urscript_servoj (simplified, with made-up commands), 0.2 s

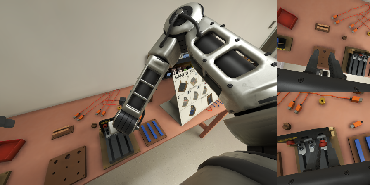R joints 112 9 -135 127 -129 61 -47, 378 -62 117, 50 0 -87, -1 -100 -1, 17. L joints 140 66 -124 131 -87 77 -119, 388 250 311, 38 0 -92, 0 -100 0, 25. Torso joints 473. Base. Camera 118 -35 536, 70 -31 -64, -41 -91 0
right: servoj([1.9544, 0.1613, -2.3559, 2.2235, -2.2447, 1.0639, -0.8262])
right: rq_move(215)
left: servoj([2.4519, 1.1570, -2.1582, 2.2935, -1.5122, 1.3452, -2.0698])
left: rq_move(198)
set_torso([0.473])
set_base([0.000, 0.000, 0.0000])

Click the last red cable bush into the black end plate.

right: servoj([1.9110, 0.1878, -2.3421, 2.1953, -2.2599, 1.0756, -0.8854])
right: rq_move(254)
left: servoj([2.4505, 1.1563, -2.1589, 2.2945, -1.5136, 1.3443, -2.0680])
set_base([0.000, 0.000, -0.0001])
